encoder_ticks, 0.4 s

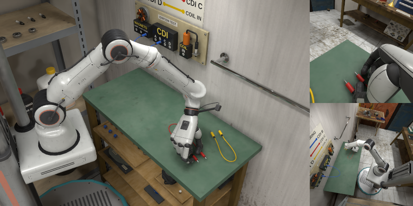R joints 9 46 91 -60 83 144, 578 -244 2, 15 -25 -96, -87 -50 0, 13, tips 24 42 154, 25 91 157, 9 62 105, -14 57 94, -30 55 84. Torso joints 491. Base. Camera 67 -999 1049, 31 71 -63, 91 -41 -2
2154,2571,3079,1361,2995,3684,13,24,42,154,25,91,157,9,62,105,-14,57,94,-30,55,84,491,0,0,2048

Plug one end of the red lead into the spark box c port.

2154,2572,3079,1362,2994,3684,5,24,48,154,25,86,157,8,62,105,-14,57,93,-29,55,84,491,0,0,2048
